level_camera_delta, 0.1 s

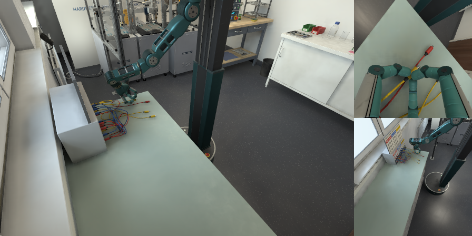R -281 762 1092, 58 81 8, 52 -29 -80, 7, tips 0 -14 137, 5 3 132, -14 8 137. Base. Camera 792, 1 64 76, 100 -2 0

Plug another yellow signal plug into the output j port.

R500497500500500500493t500508495i499499499m511493492 B500500500
